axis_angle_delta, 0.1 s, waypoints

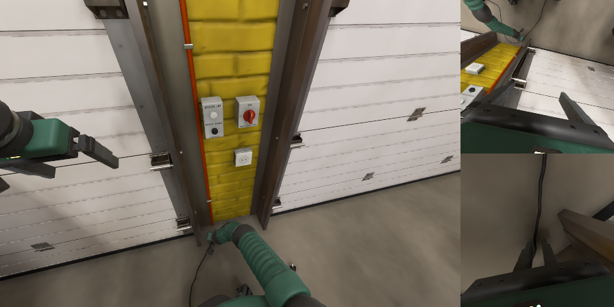R 596 -184 38, 41 0 -91, 55 80 25, 22. L 479 110 942, 48 -13 -87, 26 97 0, 110. Base. Head -29 40. Camera 107 -41 1194, 67 -37 -65, -48 -88 0

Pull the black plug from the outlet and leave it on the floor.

right position: -0.1 0.0 0.0; rotation: -0.34 0.89 -0.29 0.4
left position: 0.0 0.0 0.0
base: 0.0 0.0 0.0
head: -0.3 0.3
